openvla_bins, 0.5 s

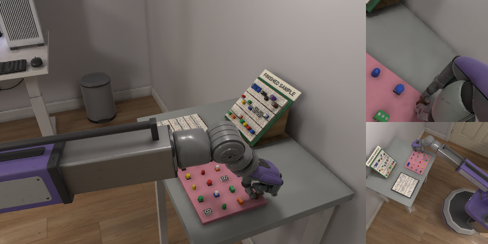R 182 176 720, 1 83 56, 94 -20 28, 0, tips 15 38 122, 16 63 122, 6 33 77, -8 29 69, -17 31 61. Camera 1379, -1 -83 -56

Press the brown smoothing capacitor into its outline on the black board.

128 120 123 128 128 128 0 128 128 128 128 128 128 128 128 129 128 128 128 128 127 129
